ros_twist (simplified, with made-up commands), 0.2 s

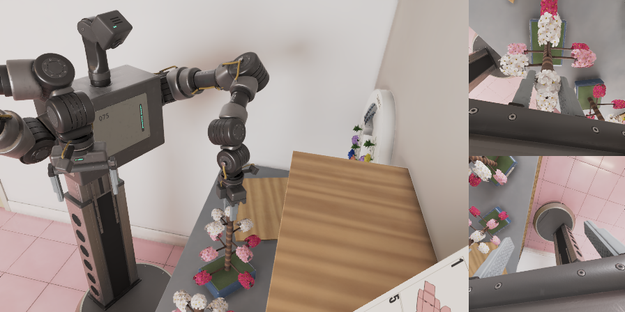R 361 -282 540, 0 0 -100, -60 -80 0, 110. L 518 76 317, -1 0 -100, 88 -48 -1, 35. Base. Camera 1014 -626 1086, -48 69 -54, 80 60 5

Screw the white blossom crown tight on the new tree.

right_twist: {linear: {x: 0.000, y: 0.000, z: 0.000}, angular: {x: 0.00, y: 0.00, z: 0.00}}
right_gripper: {position: 0.110}
left_twist: {linear: {x: 0.003, y: 0.004, z: 0.000}, angular: {x: 0.02, y: 0.00, z: -2.13}}
left_gripper: {position: 0.032}
cmd_vel: {linear: {x: 0.000, y: 0.000}, angular: {z: 0.00}}
